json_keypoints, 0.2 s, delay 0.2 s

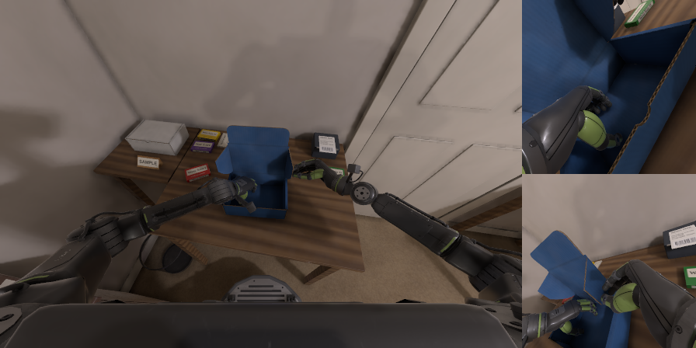R 483 -127 921, 9 93 -35, 100 -10 0, 5, tips 15 37 124, 21 58 126, 4 56 125, -13 57 122, -28 59 109. L 470 55 780, 9 1 -100, -83 55 -7, 57, tips 15 -11 124, 21 -83 126, 4 -83 125, -13 -83 122, -28 -85 110. Base. Head 0 52. Camera 93 -1 1412, 62 0 -79, 0 -100 0
{"right": {"points": [472.5, -238.5, 963.4, 471.2, -125.4, 921.4, 495.7, -127.8, 921.5], "thumb": [15.2, 37.2, 124.3], "index": [21.4, 57.7, 125.8], "middle": [3.9, 56.0, 125.0], "ring": [-12.5, 57.1, 121.7], "little": [-27.5, 58.7, 108.9]}, "left": {"points": [458.9, 53.8, 899.5, 437.5, 76.5, 777.3, 501.9, 34.4, 782.6], "thumb": [15.1, -10.6, 124.4], "index": [20.9, -82.6, 125.7], "middle": [3.8, -82.8, 125.3], "ring": [-12.7, -83.4, 121.6], "little": [-27.7, -85.0, 109.6]}, "base": [0.0, 0.0, 0.000], "head": [-0.001, 0.909]}

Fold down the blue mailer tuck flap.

{"right": {"points": [453.9, -244.0, 1003.1, 444.6, -136.4, 945.9, 490.6, -141.4, 947.7], "thumb": [15.3, 26.5, 124.4], "index": [21.4, 68.1, 125.8], "middle": [3.9, 67.6, 125.0], "ring": [-12.5, 67.8, 121.7], "little": [-27.6, 69.8, 109.0]}, "left": {"points": [455.0, 56.8, 883.4, 441.7, 73.6, 761.3, 493.8, 40.0, 766.8], "thumb": [21.7, -19.3, 124.3], "index": [20.8, -82.7, 125.7], "middle": [3.8, -83.4, 125.2], "ring": [-12.7, -83.5, 121.6]}}
